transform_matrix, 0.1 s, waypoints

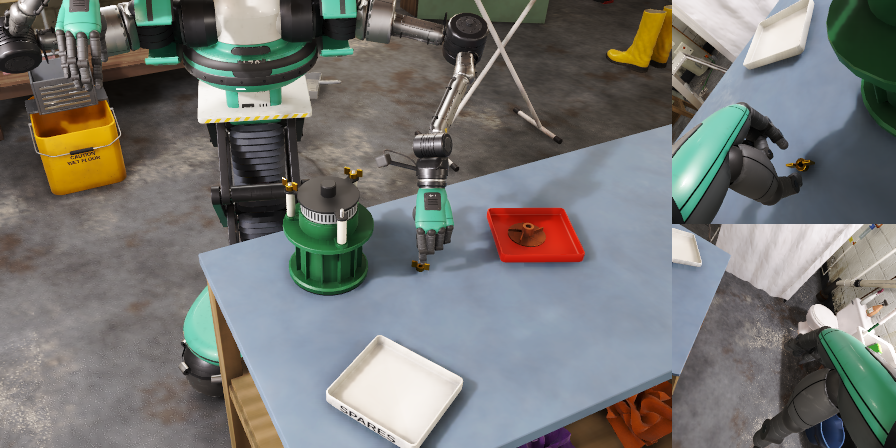R 362 -283 1240, 1 -1 -100, 100 0 1, 96, tips 15 -12 123, 21 106 124, 4 106 125, -13 107 122, -28 104 102. L 525 323 871, 0 -1 -100, -99 14 0, 19, tips 15 -23 124, 15 -71 125, 6 -43 74, -10 -41 66, -21 -39 59. Base. Camera 1574 -8 1782, -78 11 -61, 13 99 1
right matrix: 0.000 1.000 0.006 0.362 1.000 0.000 -0.008 -0.283 -0.008 0.006 -1.000 1.240; gripper: 0.096; thumb: 0.015 -0.012 0.123; index: 0.021 0.106 0.124; middle: 0.004 0.106 0.125; ring: -0.013 0.107 0.122; little: -0.028 0.104 0.102
left matrix: -0.141 -0.990 -0.003 0.525 -0.990 0.141 -0.006 0.323 0.006 0.002 -1.000 0.871; gripper: 0.019; thumb: 0.015 -0.023 0.124; index: 0.015 -0.071 0.125; middle: 0.006 -0.043 0.074; ring: -0.010 -0.041 0.066; little: -0.021 -0.039 0.059
base: 0.000 0.000 0.000

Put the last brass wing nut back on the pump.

right matrix: 0.000 1.000 0.000 0.362 1.000 0.000 0.000 -0.283 0.000 0.000 -1.000 1.240
left matrix: -0.127 -0.992 0.003 0.526 -0.992 0.127 -0.004 0.323 0.004 -0.004 -1.000 0.869; gripper: 0.020; thumb: 0.015 -0.023 0.125; middle: 0.006 -0.044 0.074
base: 0.000 0.000 -0.001
